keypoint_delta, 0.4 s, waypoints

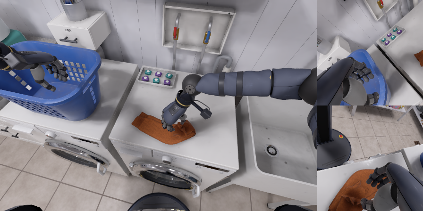R 81 586 321, 26 96 12, -86 28 -42, 34, tips 15 22 124, 21 71 125, 4 72 125, -13 72 121, -27 74 109. L -331 360 355, 0 100 0, -34 0 -94, 32, tips 15 -23 124, 21 -70 125, 4 -70 125, -12 -71 122, -27 -73 109. Base. Head 0 54. Camera 767, 0 81 59, 100 0 0

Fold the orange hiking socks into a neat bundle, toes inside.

R613509549400533453385476446t500496500i500504500m500504500r500504500l500504500 L500500500499500496502500504t500500500m500500500l500500500 B500500500
